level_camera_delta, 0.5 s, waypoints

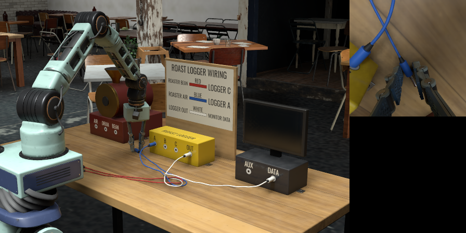R -164 653 2055, -3 99 11, -95 0 -31, 22. Base. Camera 680, 0 25 97, 100 1 0

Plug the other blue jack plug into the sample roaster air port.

R497500491523500507500 B500500500
